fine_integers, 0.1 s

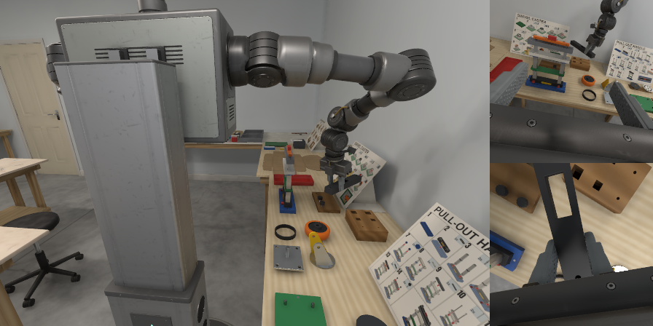R 329 -553 965, 17 -19 -97, -75 -67 0, 36. L 469 72 1182, 0 -99 -16, -100 0 0, 110. Base. Camera -523 -279 1353, 94 11 -33, 11 -99 -2
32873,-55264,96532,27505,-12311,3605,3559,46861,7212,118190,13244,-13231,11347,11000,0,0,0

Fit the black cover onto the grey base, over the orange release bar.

37000,-52235,99165,28552,-10173,3729,2563,46870,7237,118182,13237,-13234,11352,11000,-18,1,0
